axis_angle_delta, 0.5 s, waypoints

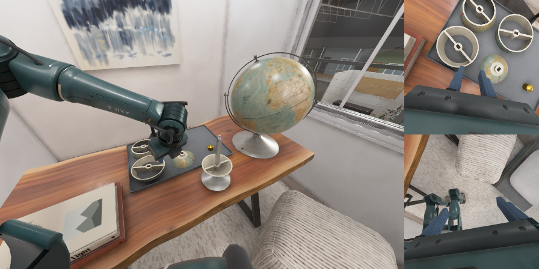R 278 -371 1011, 0 0 -100, 0 -100 0, 110. L 431 218 858, 25 36 -90, 83 -56 1, 34. Base. Head 12 35. Camera 115 18 1201, 80 17 -57, 21 -98 0

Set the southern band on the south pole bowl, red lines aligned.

right position: 0.0 0.0 0.0
left position: 0.2 5.7 -2.5; rotation: 0.00 0.00 1.00 47.0
base: 0.0 0.0 0.0
